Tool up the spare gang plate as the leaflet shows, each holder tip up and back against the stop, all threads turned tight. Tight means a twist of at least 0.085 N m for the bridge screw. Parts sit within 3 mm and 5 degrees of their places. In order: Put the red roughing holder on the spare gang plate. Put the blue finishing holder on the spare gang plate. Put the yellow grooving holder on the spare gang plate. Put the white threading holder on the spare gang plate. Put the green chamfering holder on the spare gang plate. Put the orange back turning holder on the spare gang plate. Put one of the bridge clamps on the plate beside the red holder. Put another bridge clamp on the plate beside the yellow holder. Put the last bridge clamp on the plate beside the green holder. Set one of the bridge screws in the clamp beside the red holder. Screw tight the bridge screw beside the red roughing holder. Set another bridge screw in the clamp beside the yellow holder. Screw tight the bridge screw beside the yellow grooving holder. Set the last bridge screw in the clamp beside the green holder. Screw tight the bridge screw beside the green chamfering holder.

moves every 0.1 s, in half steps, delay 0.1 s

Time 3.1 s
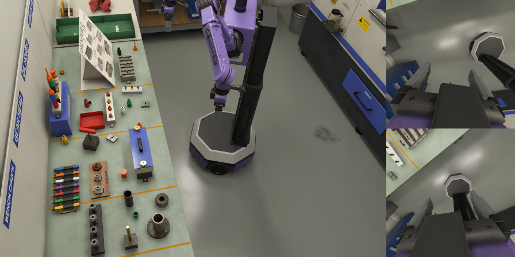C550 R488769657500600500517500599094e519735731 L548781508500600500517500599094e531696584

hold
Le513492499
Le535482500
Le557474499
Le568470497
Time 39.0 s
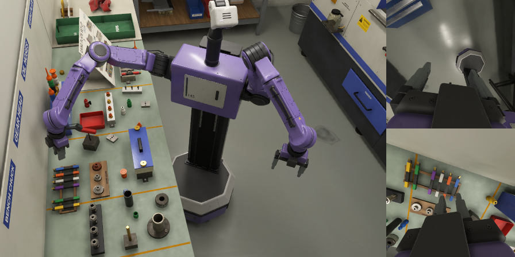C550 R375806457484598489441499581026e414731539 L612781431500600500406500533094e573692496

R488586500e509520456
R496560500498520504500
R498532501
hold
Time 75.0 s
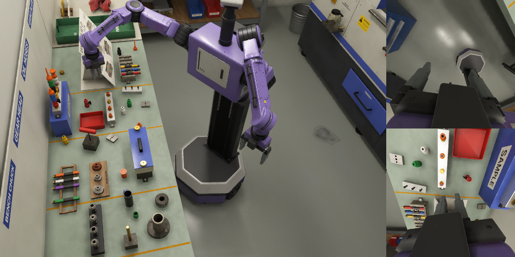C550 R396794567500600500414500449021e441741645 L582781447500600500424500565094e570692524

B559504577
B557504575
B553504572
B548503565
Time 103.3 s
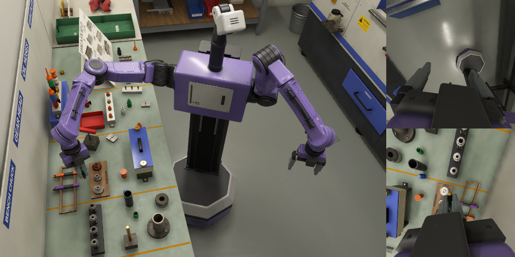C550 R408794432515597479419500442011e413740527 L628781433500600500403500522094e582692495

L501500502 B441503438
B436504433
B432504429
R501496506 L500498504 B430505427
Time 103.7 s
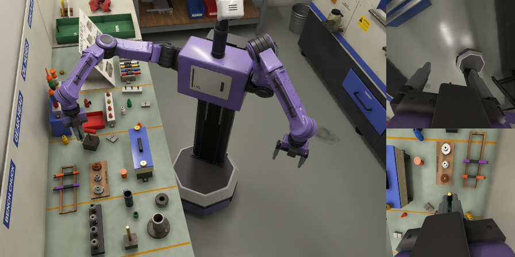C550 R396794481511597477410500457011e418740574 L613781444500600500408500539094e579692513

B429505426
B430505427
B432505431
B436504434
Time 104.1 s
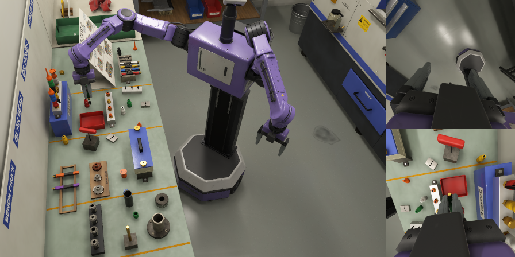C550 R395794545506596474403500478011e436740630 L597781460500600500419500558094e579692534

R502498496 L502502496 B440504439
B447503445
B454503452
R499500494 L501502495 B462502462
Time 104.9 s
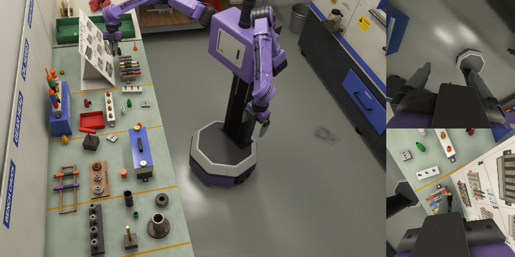C550 R413793622498596474400500505011e476740692 L585781485500600500438500578094e588692561

hold
hold
hold
hold
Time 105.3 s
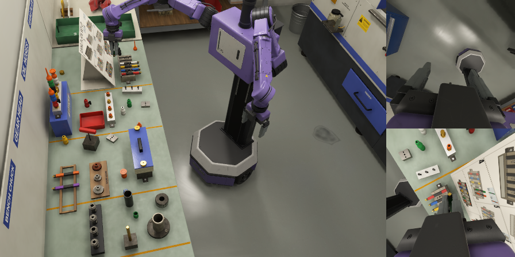C550 R413794621499597474400500505011e476740692 L585782485500600500438500579094e588692562

hold
hold
L499500498
hold
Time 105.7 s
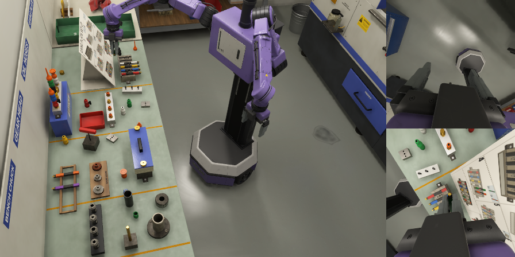C550 R413793623498597474400500506011e477740693 L585781485500600500439500579094e588692562

hold
R514498529500468500500 B500500500
R529498557500434500500
R543502589500398500500
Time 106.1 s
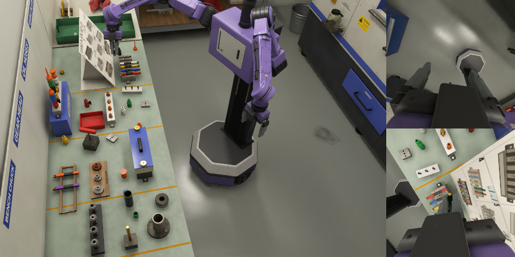C550 R414793623499597474400500503011e477740693 L585781485500600500439500579094e588692562

R552508604500376500500
R552518609500364500500
R548528602502358499500
R541540590502356499500
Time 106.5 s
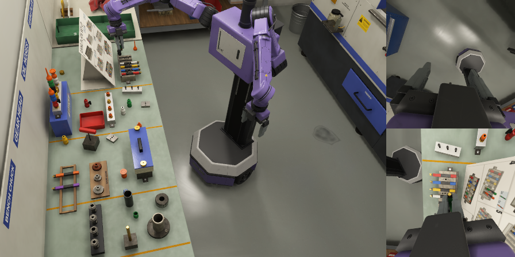C550 R421795638513597478416499446011e480744701 L585781485500600500439500579094e588692562

R534554578502356499500e503528512
R528568564502356499500
R520580553502364499500
R514584536502402499500
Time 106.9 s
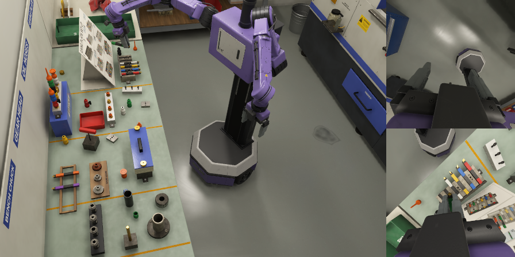C550 R427802651525597495479500402011e481748704 L585781485500600500439500579094e588692562

R508580521500444500500
R503558510
R502532503
hold
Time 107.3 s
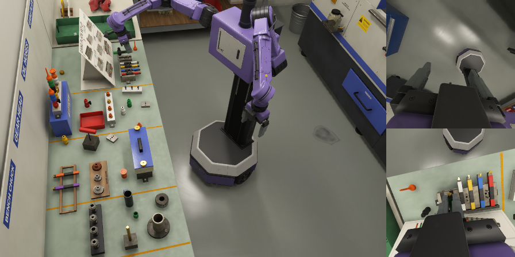C550 R428815656525597506522501402011e480752704 L585781485500600500439500579094e588692562

hold
R500500500500500500500
hold
hold
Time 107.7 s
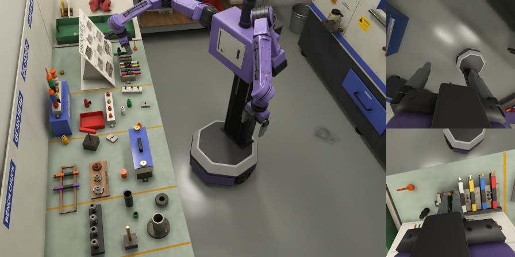C550 R428817656525597506523500403011e480752704 L585781485500600500439500579094e588692562

hold
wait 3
R520510502
R538524506
R547542509
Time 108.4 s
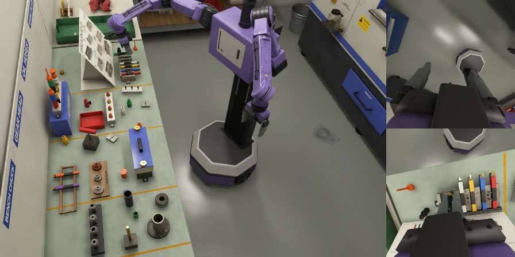C550 R429817656525597506523500403011e480752704 L585781485500600500439500579094e588692562

R543552510
R530552508
R514544504
R505532501
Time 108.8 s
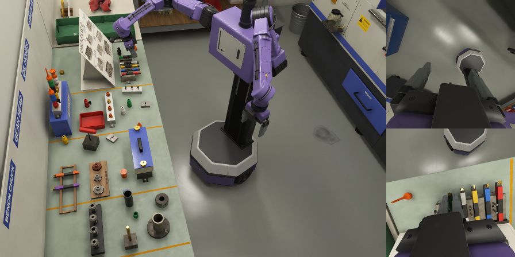C550 R435824657525597506522500403011e483755708 L585781485500600500439500579094e588692562

R500522500
R497514499
R495506499
hold
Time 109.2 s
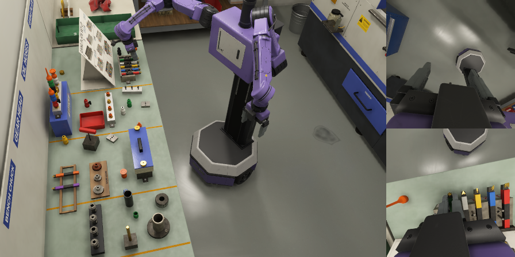C550 R436829657525597506523500403011e483755708 L585781485500600500439500579094e588692562

hold
hold
hold
R500498500500500500510
hold
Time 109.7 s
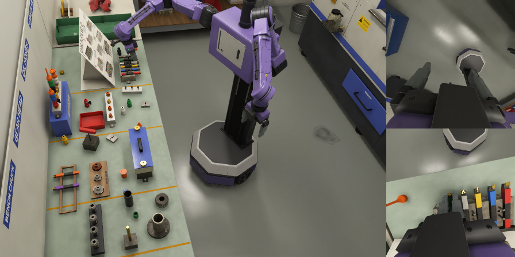C550 R435829657525597506523500403011e482755708 L585781485500600500439500579094e588692562

hold
R500500500
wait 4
R500470500
R500438500
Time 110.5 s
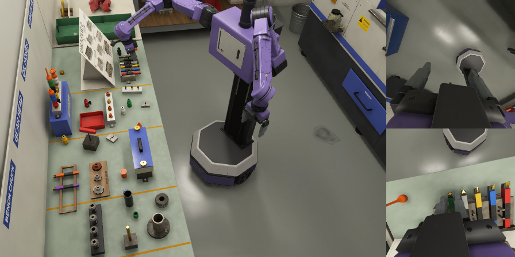C550 R435829657525597506523500403021e482755708 L585781485500600500439500579094e588692562

R499404498
R499386498500506500500
R496388493499534505500
R491398489499568510500
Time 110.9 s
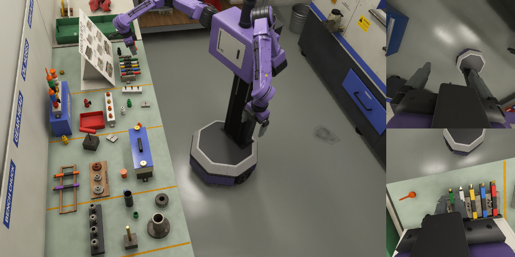C550 R435815657525597505521500402021e484753709 L585781485500600500439500579094e588692562

R485414486502598515500
R482428485503614517500
R477440484507622519500
R473450481508626518500
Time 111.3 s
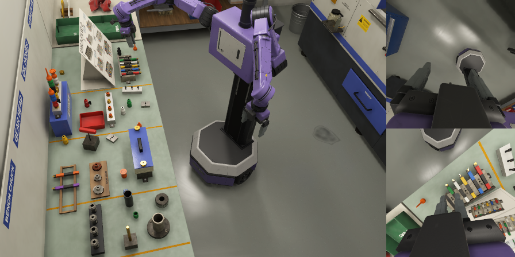C550 R433801655516599495470500405021e486752712 L585781485500600500439500579094e588692562

R470460480512626516500e494496494
R467470480514624513500e488488484
R467480480515616510500
R470488480514602508500
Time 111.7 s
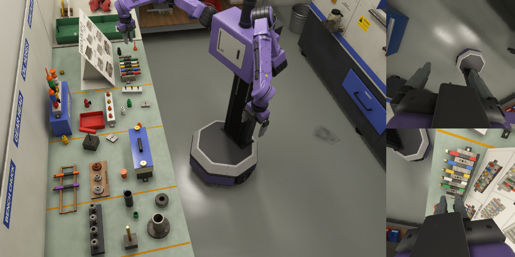C550 R428795652504600495416500445021e486751713 L585781485500600500439500579094e588692562

R479494487510570506500
R489498493
R496498498503516501500
hold
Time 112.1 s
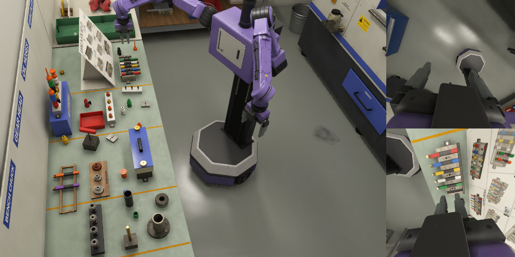C550 R425794650500600500402500480021e484748709 L585781485500600500439500579094e588692562

hold
hold
hold
B502500502
B509500510
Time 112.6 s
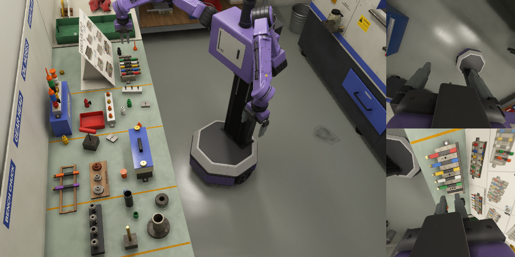C550 R425794650500600500402500481021e484748708 L585781485500600500439500579094e588692562

B520500521
R496502493 B531501532
L495506491 B540501541
L498506492 B548502549
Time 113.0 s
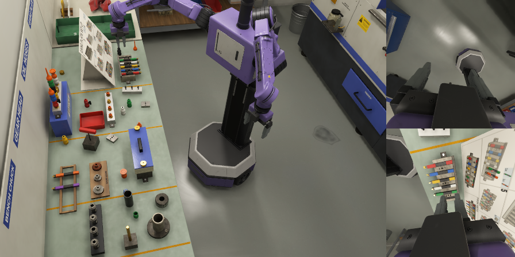C550 R419793636500600500403500476021e474748697 L588781481500600500434500575094e586692557

R499502494 B556503557
R502500496500498500500 B562503564
R501500495 B566504568
L501502495 B568504572
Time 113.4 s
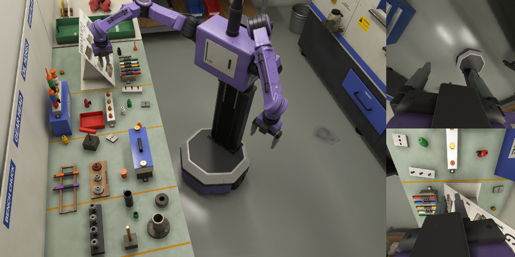C550 R402794591500600500408500460021e447748661 L595781466500600500423500563094e581692541

B570505574
B570505572
B567505570
B563504565
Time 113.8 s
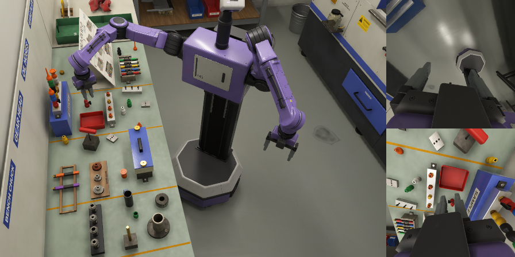C550 R393794530500600500420500441021e422748608 L609781449500600500411500545094e579692520

B558504559
B551503552
B543502544
L500498504 B534502534
